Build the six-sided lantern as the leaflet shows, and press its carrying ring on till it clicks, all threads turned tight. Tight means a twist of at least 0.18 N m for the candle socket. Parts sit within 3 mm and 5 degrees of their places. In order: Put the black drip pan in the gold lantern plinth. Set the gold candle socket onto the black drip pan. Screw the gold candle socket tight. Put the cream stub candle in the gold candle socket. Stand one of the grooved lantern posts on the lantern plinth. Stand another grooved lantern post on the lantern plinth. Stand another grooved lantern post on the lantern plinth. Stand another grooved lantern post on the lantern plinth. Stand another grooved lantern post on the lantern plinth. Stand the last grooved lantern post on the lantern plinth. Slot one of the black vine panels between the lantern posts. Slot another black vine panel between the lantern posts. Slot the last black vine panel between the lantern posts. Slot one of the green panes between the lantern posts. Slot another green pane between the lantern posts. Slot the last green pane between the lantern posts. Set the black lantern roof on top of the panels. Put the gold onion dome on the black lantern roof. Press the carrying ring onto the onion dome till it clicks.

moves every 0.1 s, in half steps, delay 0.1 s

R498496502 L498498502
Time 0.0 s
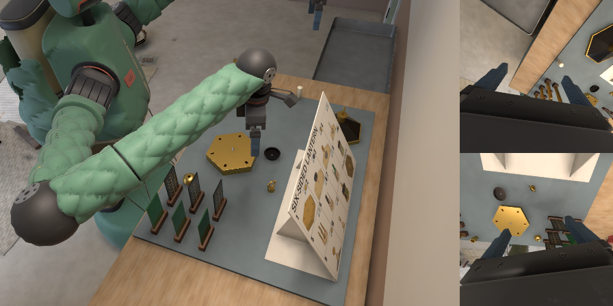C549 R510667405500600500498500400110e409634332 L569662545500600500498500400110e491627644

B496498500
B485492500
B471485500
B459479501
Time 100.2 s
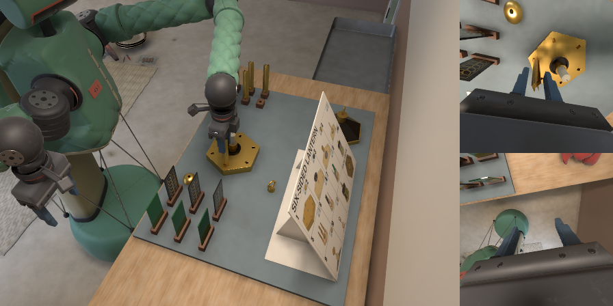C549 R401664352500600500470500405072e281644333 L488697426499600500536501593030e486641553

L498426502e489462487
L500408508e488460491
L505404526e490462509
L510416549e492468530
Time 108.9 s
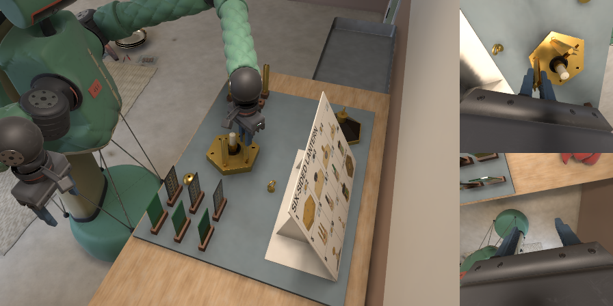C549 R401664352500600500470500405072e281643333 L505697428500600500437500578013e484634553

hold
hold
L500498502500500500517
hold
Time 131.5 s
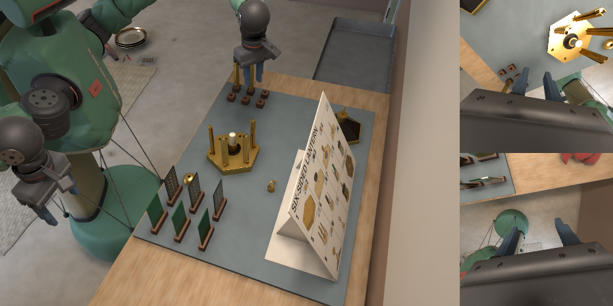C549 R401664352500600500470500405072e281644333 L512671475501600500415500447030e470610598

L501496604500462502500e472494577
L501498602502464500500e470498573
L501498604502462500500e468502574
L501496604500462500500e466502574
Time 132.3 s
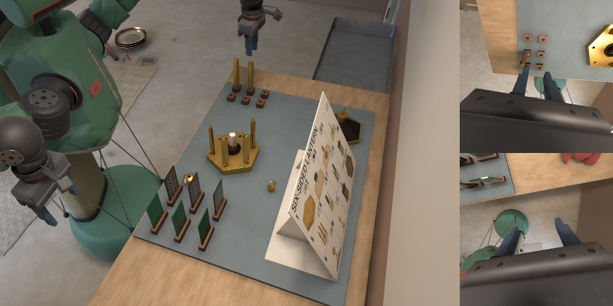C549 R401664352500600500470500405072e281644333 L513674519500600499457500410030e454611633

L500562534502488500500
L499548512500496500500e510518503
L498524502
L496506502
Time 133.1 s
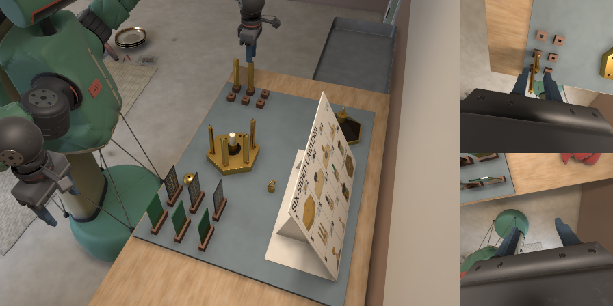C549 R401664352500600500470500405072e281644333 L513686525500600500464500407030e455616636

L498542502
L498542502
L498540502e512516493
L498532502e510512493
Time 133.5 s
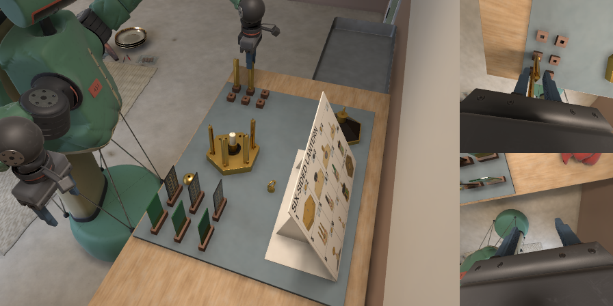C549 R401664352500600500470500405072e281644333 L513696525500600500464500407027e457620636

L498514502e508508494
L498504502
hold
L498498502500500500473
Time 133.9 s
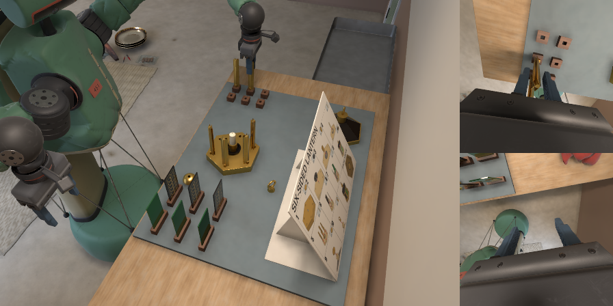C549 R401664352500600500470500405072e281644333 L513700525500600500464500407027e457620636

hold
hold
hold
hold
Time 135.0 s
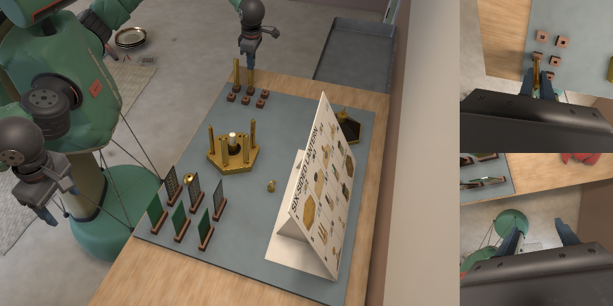C549 R401664352500600500470500405072e281644333 L513691525500600500464500407013e455617636

L493396488500512500500e491464484
L485408471500526500500e501472472
L477430449500546500500e514480461
L469456432500560500500e527490449
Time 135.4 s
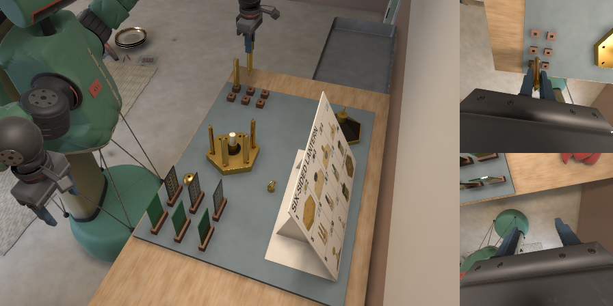C549 R401664352500600500470500405072e281644333 L510672518500600500446500416013e454610632

L466478424500566500500e535502444
L466488422498568500500e537508442
L464492422498570500500e537510440
L464494422500570500500e539512436
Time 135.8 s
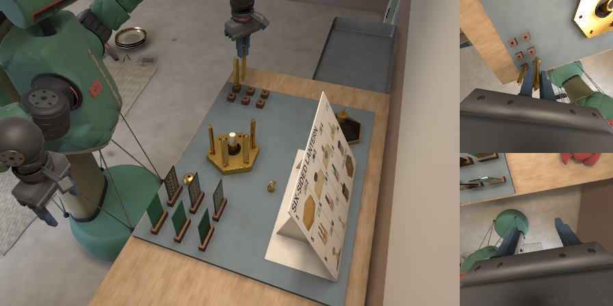C549 R401664352500600500470500405072e281644333 L503669501500600500411500454013e461611620

L464494424500568500500e539514434
L464494422500568500500e537514432
L464496422498568500500e536516430
L464494422498568500500e534518428
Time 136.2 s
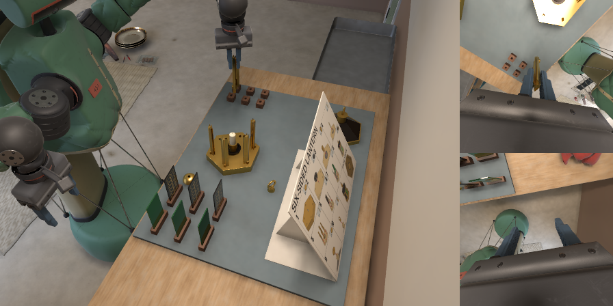C549 R401664352500600500470500405072e281644333 L495669483500600500400500504013e468613607

L464494422500570500500e534520424
L464496422500570500500e532520418
L464502422500570500500e530524419
L466512426498566500500e528528421
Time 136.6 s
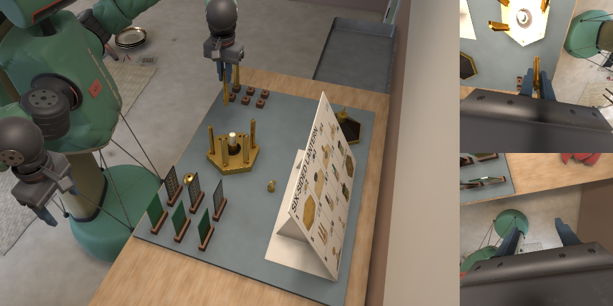C549 R401664352500600500470500405072e281644333 L488669466500600501416500554013e475617591

L471538438498556500500e529540433
L478558457500540500500e527542449
L487558479500522500500e520536469
L494544496e513526485
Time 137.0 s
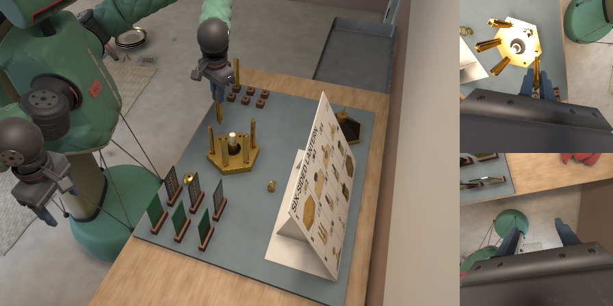C549 R401664352500600500470500405072e281644333 L484679455500600501437500577013e480624581

L498522502
L498504502
hold
hold
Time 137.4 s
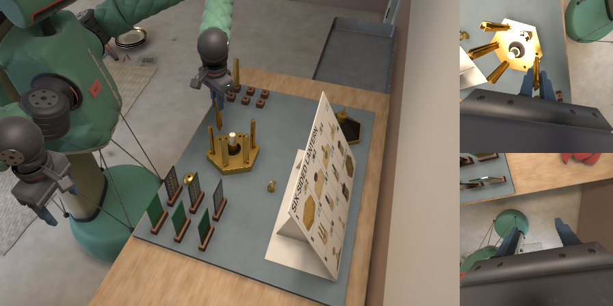C549 R401664352500600500470500405072e281644333 L484683455500600500437500578013e480625581

L498512502
L498530502
L500538502
L500536502e508522492
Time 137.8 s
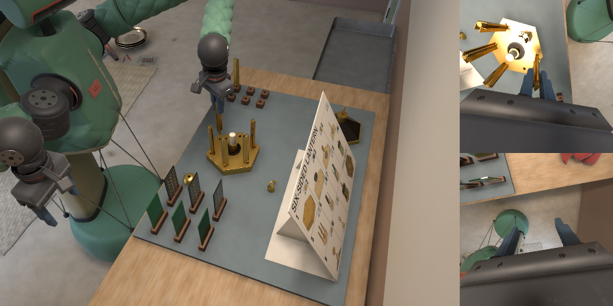C549 R401664352500600500470500405072e281644333 L484689455500600500437500578013e482629581

L498526502e506516492
L496514502e504510492
L496506502e504508492
L498506504e504510492
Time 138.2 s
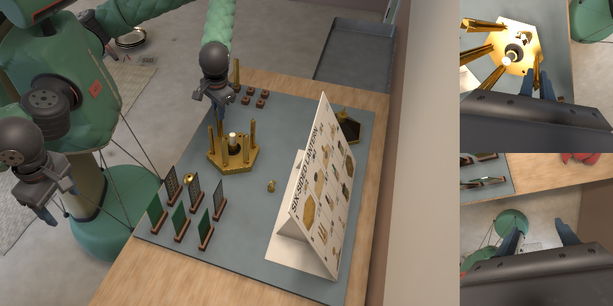C549 R401664352500600500470500405072e281644333 L484694455500600500437500578013e482631581

Le502506492
L498500502
hold
hold
L498504502
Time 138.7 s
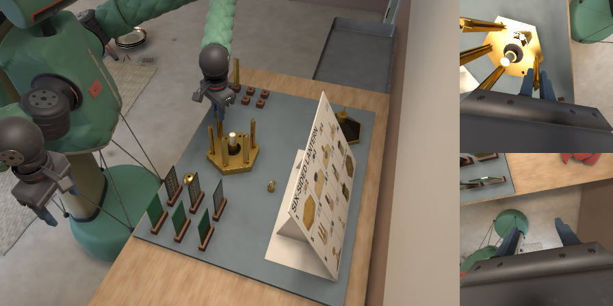C549 R401664352500600500470500405072e281644333 L484694455500600500437500578013e482631581

L498510502
L500514502
L500512502
L498506502
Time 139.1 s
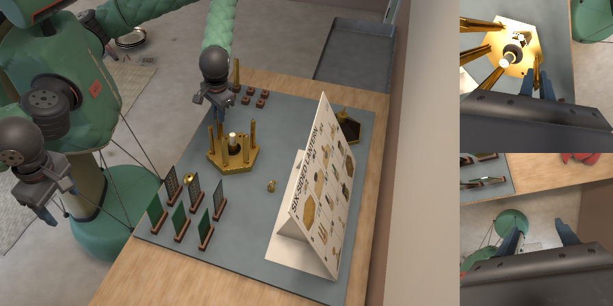C549 R401664352500600500470500405072e281644333 L484697455500600500437500577013e483633581

hold
hold
L498498502500502500517
hold
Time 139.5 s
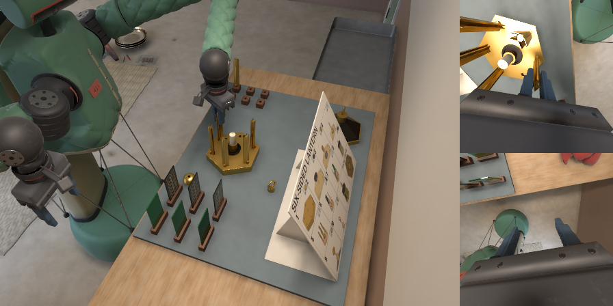C549 R401664352500600500470500405072e281644333 L484698455500600500437500578019e483633581

hold
hold
hold
hold
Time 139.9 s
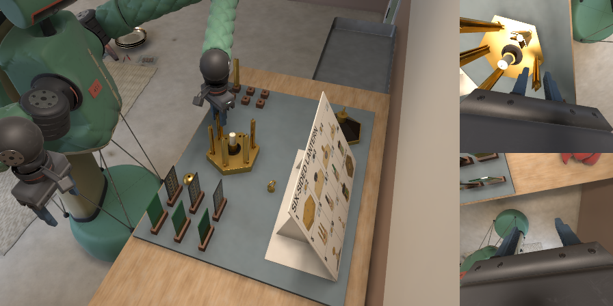C549 R401664352500600500470500405072e281644333 L484698455500600500437500578030e483633581

hold
hold
L498474504
L498448504e494480496
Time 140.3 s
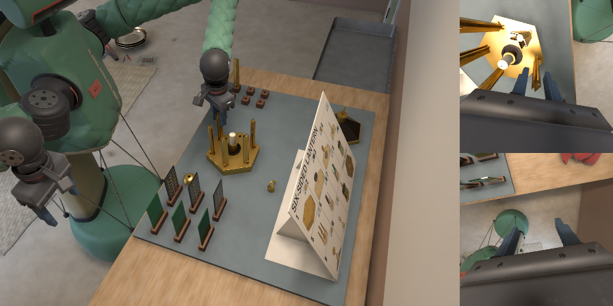C549 R401664352500600500470500405072e281644333 L484696455500600500438500578030e483632581

L498422504e488464497
L499404510500502500500e486460501
L504404532498512500500e485468523
L509418559500522500500e486482547
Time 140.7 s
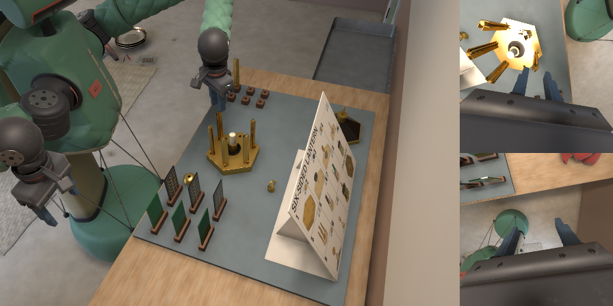C549 R401664352500600500470500405072e281644333 L484681456500600500439500579030e480626582

L514448581500530500500e489502564
L517476591500536500500e492520574
L519492595500538500500e492528578
L517496597500538500500e488530579
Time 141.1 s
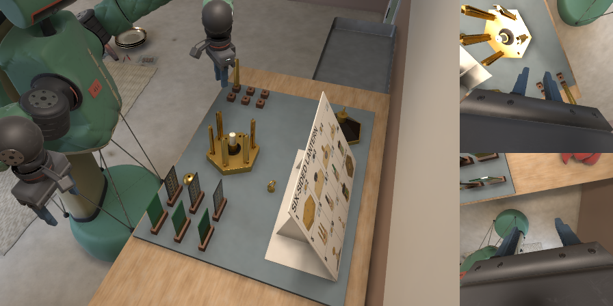C549 R401664352500600500470500405072e281644333 L488671476500600499463500593030e476626602

L515496595500538500500e484528577
L515498595500538500500
L517498597502538500500
L517498597502536500500e478534573
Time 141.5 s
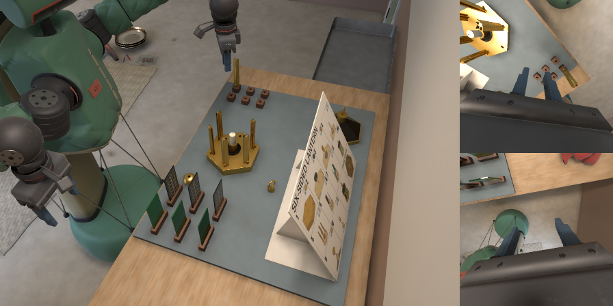C549 R401664352500600500470500405072e281644333 L492671497500600500491500600030e472633621

L519496597500536500500e472528573
L517500597500538500500e470530571
L517504597500538500500e469534569
L517512591500536500500e469536565
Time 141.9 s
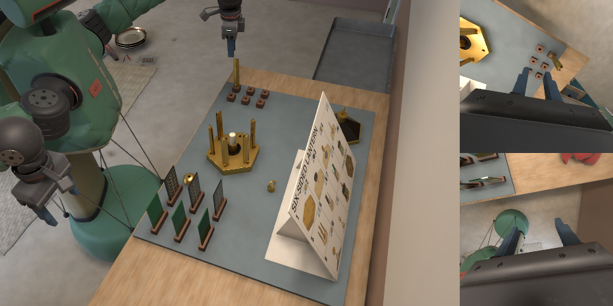C549 R401664352500600500470500405072e281644333 L496672518500600500518501598030e464640638

L514536577500530500500e473542557
L509560559502524500500e482546543
L504564534502514500500e493540524
L501548512
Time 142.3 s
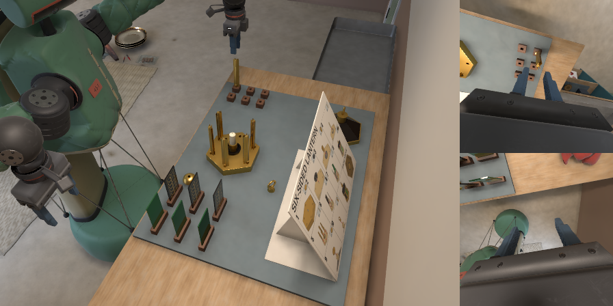C549 R401664352500600500470500405072e281644333 L499681530500600500535500594030e460646647

L498524504
hold
L498498502
hold
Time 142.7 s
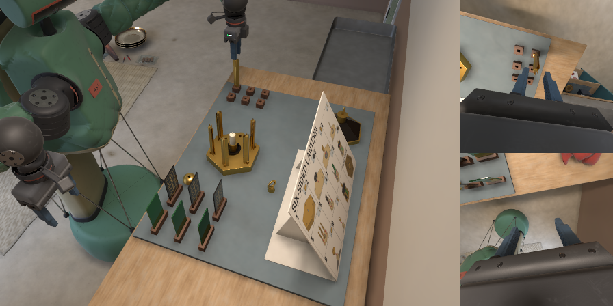C549 R401664352500600500470500405072e281644333 L499686530500600500536500593030e459650649

hold
hold
L498514502500500500497
L498532502
L498542502
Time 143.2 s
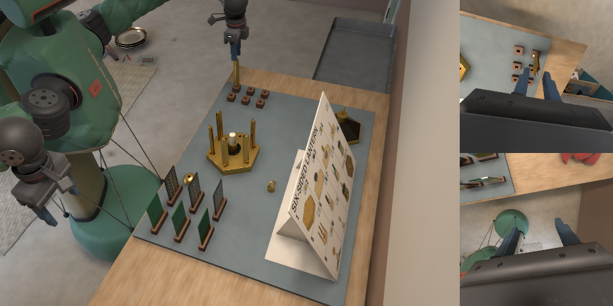C549 R401664352500600500470500405072e281644333 L499690530499600500536500593027e459652649

L498544502
L496540502e502518504
L498530502
L498516502
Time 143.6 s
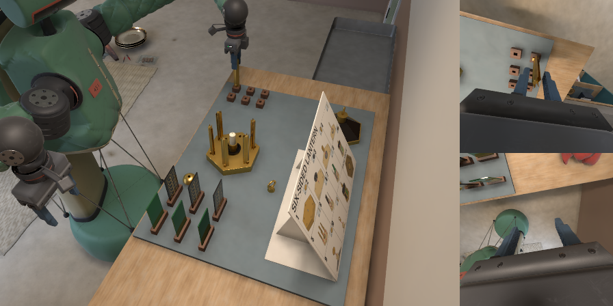C549 R401664352500600500470500405072e281644333 L499699530500600500536500593027e460656649

hold
hold
L498496502498500500473
hold
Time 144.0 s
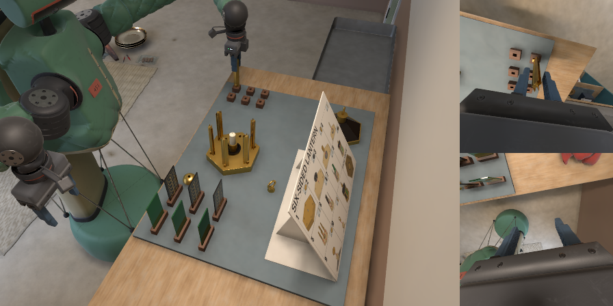C549 R401664352500600500470500405072e281644333 L499700530499600500536500593027e460656650

L498498502
hold
hold
hold
hold
